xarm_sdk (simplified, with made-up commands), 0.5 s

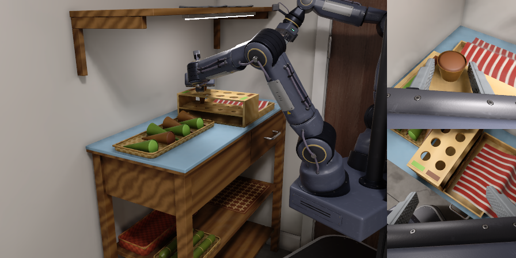R 413 42 251, 29 51 -81, 87 -49 0, 110. L 595 240 128, 71 -61 -35, -65 -76 1, 53. Base. Camera -595 1133 412, 78 -55 -30, -59 -81 -2
right.set_servo_cartesian([413.1, 41.9, 250.9, -179.8, -36.1, 60.6])
right.set_gripper_position(850)
left.set_servo_cartesian([594.8, 240.5, 128.0, 177.9, -69.5, -38.8])
left.set_gripper_position(412)
base.move(0.0, 0.0, 0.0)

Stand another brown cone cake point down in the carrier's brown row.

right.set_servo_cartesian([413.0, 42.0, 251.0, -179.8, -36.0, 60.6])
left.set_servo_cartesian([566.4, 271.0, 160.3, 174.0, -67.1, -32.7])
base.move(0.0, -0.1, 0.0)
